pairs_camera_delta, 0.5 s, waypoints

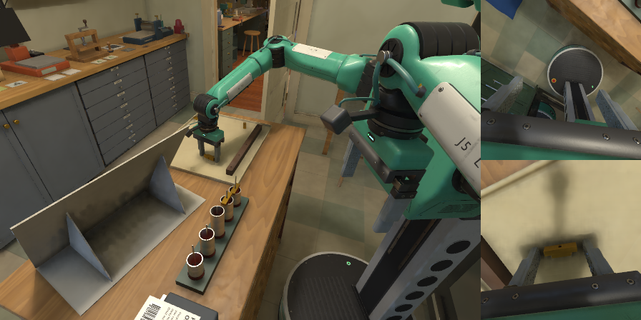R -119 -16 1003, -3 80 60, -84 -35 42, 64. L 194 54 410, -3 80 60, -7 -60 80, 110. Base. Camera 614, 3 -80 -60

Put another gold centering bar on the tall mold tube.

R: position x=+0 y=+0 z=-1 rotation rx=-0.1 ry=-0.1 rz=+0.2 grip=-44 | L: position x=+0 y=+0 z=+0 | base forward=+0 left=+0 turn_left=+0.0
